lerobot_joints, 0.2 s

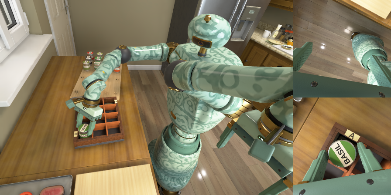R joints 103 7 -94 63 -119 79 2, 656 19 78, 31 21 -93, 56 -83 0, 58. L joints 126 -14 64 102 -4 149 18, 348 452 338, 0 0 -100, 0 -100 0, 110. Torso joints 242. Base. Camera 651 509 649, -39 -68 -63, -91 40 13
{"right_j1.pos": 103.2, "right_j2.pos": 6.5, "right_j3.pos": -93.7, "right_j4.pos": 63.3, "right_j5.pos": -119.2, "right_j6.pos": 79.4, "right_j7.pos": 2.2, "right_grip.pos": 53, "left_j1.pos": 126.2, "left_j2.pos": -13.7, "left_j3.pos": 63.8, "left_j4.pos": 102.1, "left_j5.pos": -3.6, "left_j6.pos": 149.3, "left_j7.pos": 17.9, "left_grip.pos": 100, "t1.pos": 242.1, "forward.pos": 0.0, "left.pos": 0.0, "turn_left.pos": 0.0}

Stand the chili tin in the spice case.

{"right_j1.pos": 105.6, "right_j2.pos": 7.3, "right_j3.pos": -93.2, "right_j4.pos": 64.0, "right_j5.pos": -118.1, "right_j6.pos": 81.5, "right_j7.pos": 1.0, "right_grip.pos": 53, "left_j1.pos": 126.3, "left_j2.pos": -13.8, "left_j3.pos": 63.8, "left_j4.pos": 102.1, "left_j5.pos": -3.6, "left_j6.pos": 149.3, "left_j7.pos": 17.9, "left_grip.pos": 100, "t1.pos": 242.2, "forward.pos": 0.1, "left.pos": 0.1, "turn_left.pos": 0.0}
